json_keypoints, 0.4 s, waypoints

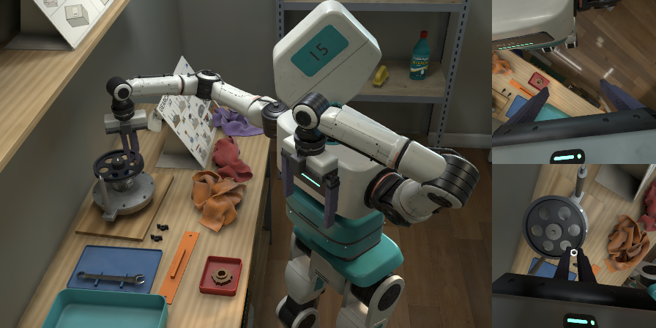R 382 -581 227, -1 1 -100, -89 45 1, 16. L 271 139 448, 0 0 -100, 0 100 0, 128. Base. Camera 951 866 1330, -46 -65 -61, -80 60 -4
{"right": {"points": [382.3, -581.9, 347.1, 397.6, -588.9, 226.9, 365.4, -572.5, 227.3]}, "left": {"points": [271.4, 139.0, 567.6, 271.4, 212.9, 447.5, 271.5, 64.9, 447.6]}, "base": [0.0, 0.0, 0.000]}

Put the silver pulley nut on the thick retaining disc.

{"right": {"points": [399.0, -616.3, 360.3, 413.3, -609.9, 240.3, 384.6, -622.3, 240.3]}, "left": {"points": [271.5, 138.9, 567.3, 271.5, 212.8, 447.2, 271.5, 64.8, 447.3]}}
